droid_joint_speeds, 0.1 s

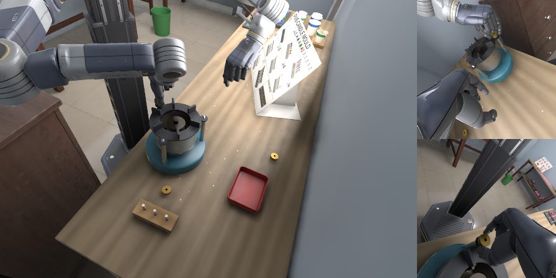R joints 17 83 -88 85 120 -96 -96, 342 -15 171, 0 0 -100, -97 24 0, 14, tips 14 27 124, 16 67 125, 7 45 63, -10 43 56, -22 42 51. L joints 79 79 -83 108 108 -75 -48, 385 235 193, 0 0 -100, -26 97 0, 21, tips 15 -22 124, 15 -72 125, 6 -44 74, -10 -40 66, -21 -39 59. Torso joints 587. Base. Camera 847 -221 649, -48 41 -77, 55 83 10

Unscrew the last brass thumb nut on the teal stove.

[0.51, -0.13, 0.06, 0.44, -0.15, 0.65, 1.07, 0.81, 0.000, 0.000, 0.000, 0.002, 0.010, 0.000, 0.000, 0.000, 0.000, 0.000, 0.000, 0.000, 0.000, 0.000, 0.000, 0.00, 0.00, 0.00, 0.00, 0.00, 0.00, 0.00, 0.79, 0.000, 0.000, 0.000, 0.000, 0.000, 0.000, 0.000, 0.000, 0.000, 0.000, 0.000, 0.000, 0.000, 0.000, 0.000, 0.000, 0.000, 0.000, 0.00]
